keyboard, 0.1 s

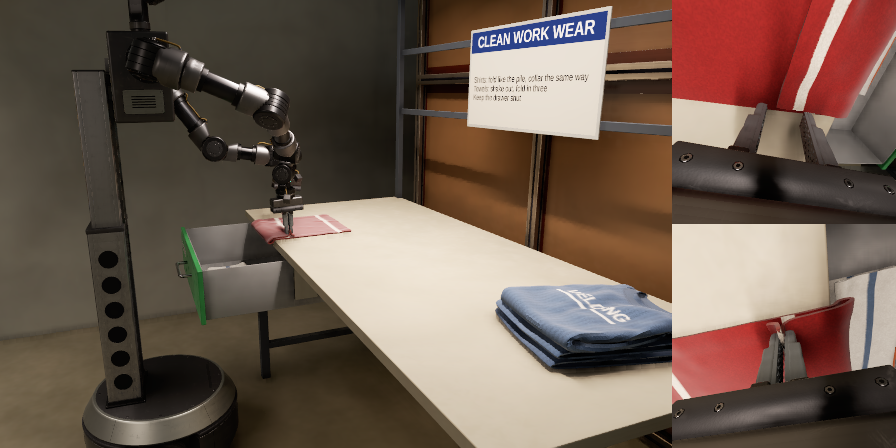R -177 492 1873, 4 100 1, -93 4 -36, 5. L -220 462 2131, -17 98 -6, -92 -18 -34, 40. Base. Camera 1340, 0 24 97, 100 1 0

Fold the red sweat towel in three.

R> x5 L> d2 r6 w1 i1 l2
